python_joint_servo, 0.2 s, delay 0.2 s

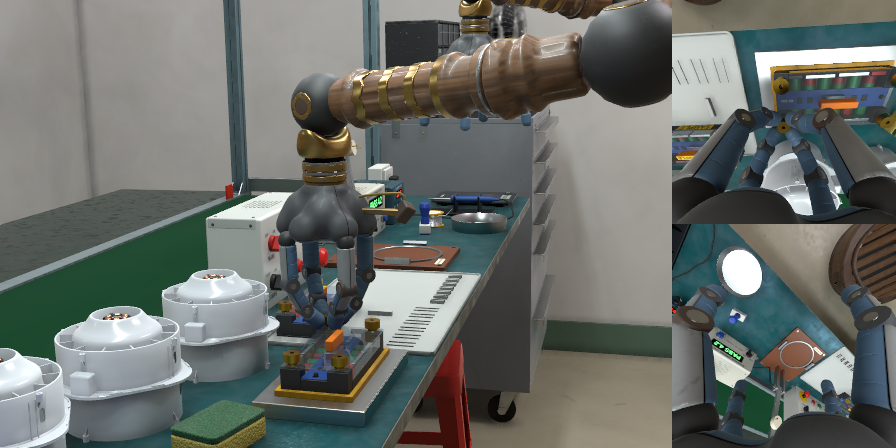R joints 64 89 -84 112 91 -96 -42, 621 -348 275, 0 0 -100, 0 100 0, 195, tips 0 -110 179, 109 0 179, 0 109 179, -109 0 179. L joints 68 78 -97 92 77 -83 -21, 671 493 77, 0 0 -100, -69 72 0, 14, tips 0 16 179, 17 -1 179, 0 -17 179, -16 0 179. Torso joints 291. Base. Camera 272 1627 426, 32 -93 -18, -95 -32 -3
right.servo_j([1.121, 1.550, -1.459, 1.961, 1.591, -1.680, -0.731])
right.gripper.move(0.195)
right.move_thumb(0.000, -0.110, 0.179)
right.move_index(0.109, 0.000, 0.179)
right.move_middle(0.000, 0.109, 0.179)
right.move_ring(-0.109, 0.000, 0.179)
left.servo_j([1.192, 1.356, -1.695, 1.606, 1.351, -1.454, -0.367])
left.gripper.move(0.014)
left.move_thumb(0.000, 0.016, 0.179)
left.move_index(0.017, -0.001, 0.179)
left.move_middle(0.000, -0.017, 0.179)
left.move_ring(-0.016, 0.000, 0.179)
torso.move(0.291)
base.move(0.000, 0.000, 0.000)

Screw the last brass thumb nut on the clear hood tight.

left.servo_j([1.188, 1.396, -1.736, 1.607, 1.386, -1.409, -1.131])
left.gripper.move(0.000)
left.move_thumb(0.000, 0.007, 0.174)
left.move_index(0.004, -0.001, 0.172)
left.move_middle(0.000, -0.003, 0.172)
left.move_ring(-0.001, 0.000, 0.171)
